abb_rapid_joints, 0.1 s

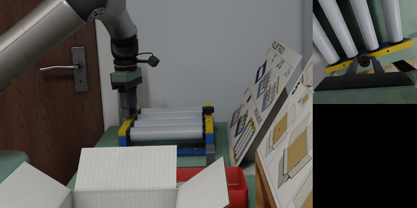R joints 5 54 77 106 -56 71 -73, 379 358 90, 0 0 -100, -28 -96 0, 42. Torso joints 464. Camera 575 -984 400, -9 97 -21, 100 7 -6
MoveAbsJ [4.8,53.6,77.2,105.8,-56.5,70.6,-73.1], vmax, fine, tool0;
g_MoveTo 42.1;
Set_torso [464.0];

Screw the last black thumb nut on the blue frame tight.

MoveAbsJ [5.7,57.7,81.3,105.8,-60.3,74.4,-98.4], vmax, fine, tool0;
